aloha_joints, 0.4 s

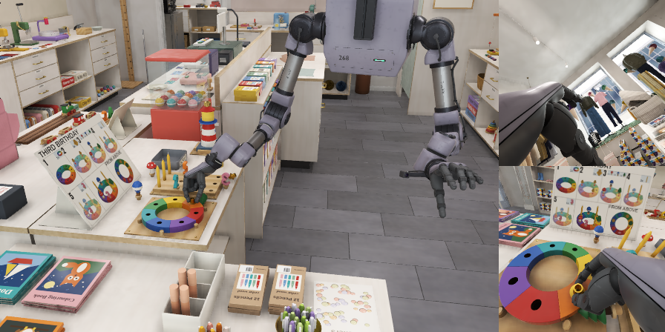R joints -1 16 83 -19 -59 106, 478 -469 36, 44 11 -89, 8 -99 -9, 4, tips 15 32 124, 22 60 126, 5 44 68, -12 41 60, -27 39 55. L joints 0 15 110 123 26 -112, 602 333 269, 84 29 -45, -42 -16 -89, 96, tips 15 12 123, 26 -105 124, 5 -106 125, -16 -106 122, -40 -102 103. Torso joints 582. Base. Camera 1654 290 779, -83 -38 -41, -42 91 -1
[-0.001, 0.264, 1.919, 2.141, 0.453, -1.961, 1.00, 0.015, 0.012, 0.123, 0.026, -0.105, 0.124, 0.005, -0.106, 0.125, -0.016, -0.106, 0.122, -0.040, -0.102, 0.103, -0.012, 0.278, 1.441, -0.334, -1.032, 1.846, 0.05, 0.015, 0.032, 0.124, 0.022, 0.060, 0.126, 0.005, 0.044, 0.068, -0.012, 0.041, 0.060, -0.027, 0.039, 0.055, 0.582, 0.000, 0.000, 0.000]

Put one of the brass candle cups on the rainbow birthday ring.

[-0.001, 0.265, 1.919, 2.142, 0.453, -1.961, 1.00, 0.015, 0.012, 0.123, 0.026, -0.105, 0.124, 0.005, -0.106, 0.125, -0.016, -0.106, 0.122, -0.040, -0.102, 0.103, -0.011, 0.275, 1.432, -0.339, -1.024, 1.849, 0.06, 0.015, 0.031, 0.124, 0.022, 0.061, 0.126, 0.005, 0.044, 0.068, -0.012, 0.041, 0.060, -0.027, 0.039, 0.055, 0.582, 0.000, 0.000, 0.000]
